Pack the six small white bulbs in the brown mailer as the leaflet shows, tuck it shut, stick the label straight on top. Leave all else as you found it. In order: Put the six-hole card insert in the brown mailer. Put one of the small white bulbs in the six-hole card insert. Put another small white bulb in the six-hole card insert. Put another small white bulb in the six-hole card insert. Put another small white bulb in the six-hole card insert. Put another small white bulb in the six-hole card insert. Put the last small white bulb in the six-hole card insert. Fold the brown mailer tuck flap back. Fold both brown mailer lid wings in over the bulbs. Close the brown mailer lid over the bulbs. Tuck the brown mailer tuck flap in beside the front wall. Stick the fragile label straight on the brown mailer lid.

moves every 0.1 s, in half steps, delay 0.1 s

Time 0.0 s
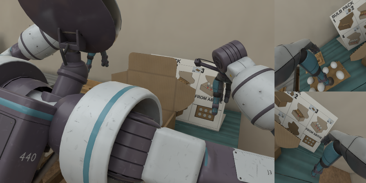C523 R589600469499600500550501587119t521486652i530630654m506630655e617602354 L456586537500600500450500413119t522514652i530370654m506370654e343587504

hold
B496500500
B487501500
B475503500
B462504500
B450505500
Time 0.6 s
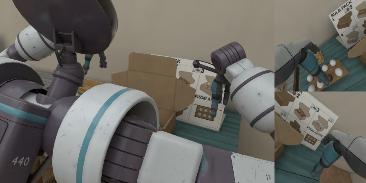C523 R585601464499600499550501587119t521486652i530630654m506630655e614602350 L453587532499600500450499413119t522514652i530370654m506370654e340587501

B441505501
B436506501
B433506501
B433507500
B436506500
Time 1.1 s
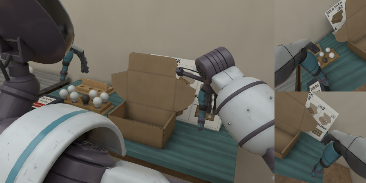C523 R566601438499600500550501587119t521486652i530630654m506630655e597602326 L433586506500600500450500413119t522514652i530370654m506370654e323587476

B442506500
B449505501
B459504500
B471503500
B485502500
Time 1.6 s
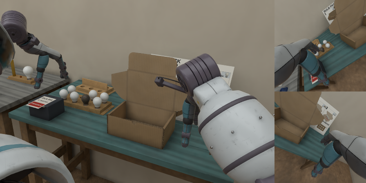C523 R550600415499600500550500587119t521486652i530630654m506630655e580602302 L417586483500600500450500413119t522514652i530370654m506370654e305587452

hold
hold
hold
hold
hold
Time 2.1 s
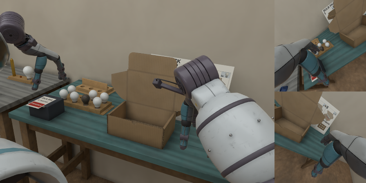C523 R549601415499600500550501587119t521486652i530630654m506630655e577602300 L417587482500600500450500413119t522514652i530370654m506370654e303587449

hold
hold
hold
hold
Li501500500
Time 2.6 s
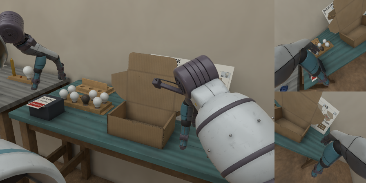C523 R549601414499600500550501587119t521486652i530630654m506630655e577602300 L416587482500600500450500413119t522514652i530370654m506370654e303587449

Li502500500m502500500
Li503500500m503500500
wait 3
Li501500500
hold
R501498501504500502500t500503501i500497501m500497500 L504502513t500497501i500506501m500503500
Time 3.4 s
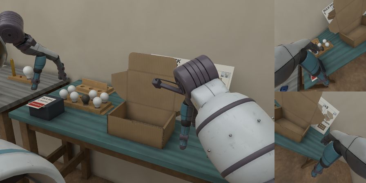C523 R549600414499600500550501587119t521486652i530630654m506630655e577602300 L416586482500600500450500413119t522514652i533371654m509370654e303587449

R506496503513500507500t500506501i500493501m500493500 L509506538t500494501i500510501m500507500
R510494504522502512500t500510501i500490501m500490500 L515510565t500491501i500511500m500510500
R514494506529502516500t500510500i500490500m500489500 L523514588t500490501i500510500m500511500
R515494507534502518500t500510500i500491500m500489500 L527516601t500489500i500510500m500511500
R517494509535502519500t500510500i500491500m500490500 L527516607t500489500i500510500m500510500
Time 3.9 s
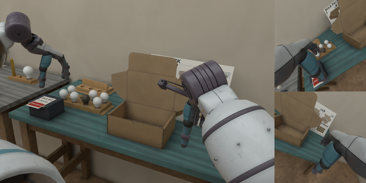C523 R550599415492599513551493586102t522497653i530618655m506620654e577603291 L419588494500600499450499413102t522504653i533384655m509380654e308590452

R515494507536504518500t500511500i500490500m500490500 L527516607t500490500i500510500m500510500e548510524
R515494507536504518500t500511500i500490500m500489500 L526518605t499490500i500510500m500511500e546504522
R514496509538502519500t500511500i500490500m500489500 L526516605t500489500i500511500m500511500
R514496509538502519500t500502500i500499500m500499500e479518434 L526516605t500490500i500511500m500511500
R514496509535502519500t500510499i500494499m500497499e477528444 L527518607t500491500i500511500m500511500
